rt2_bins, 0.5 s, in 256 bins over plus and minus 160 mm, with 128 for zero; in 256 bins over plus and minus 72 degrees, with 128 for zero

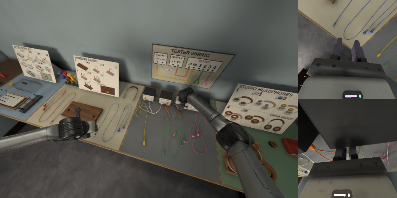R 641 -247 49, -1 0 -100, -26 -96 0, 11. L 421 322 179, 30 7 -95, 26 -97 1, 30. Base. Head 0 54. Camera 232 0 736, 58 0 -81, 0 -100 0

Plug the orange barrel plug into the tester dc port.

0 132 127 128 128 128 128 255 128 128 128 128 128 128 174 128 128 128 128 128
